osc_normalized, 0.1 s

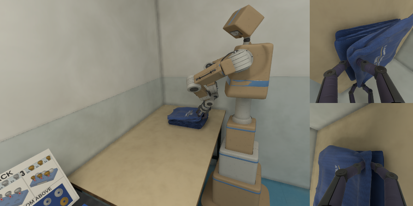R 348 -238 106, 48 -39 -78, -86 -5 -50, 1, tips 0 3 143, 0 21 145. L 339 -48 108, 48 -40 -78, 86 6 50, 2, tips 0 -5 143, 0 -24 145. Base. Camera -60 1231 692, 53 -79 -31, -85 -53 -9

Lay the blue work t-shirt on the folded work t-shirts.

[-0.009, -0.001, -0.006, 0.000, 0.000, 0.000, 1.00, 0.000, 0.000, 0.000, 0.000, 0.000, 0.000, -0.009, -0.001, -0.007, -0.002, 0.020, 0.000, 1.00, 0.000, 0.000, 0.000, 0.000, 0.000, 0.000, 0.000, 0.000, 0.000]
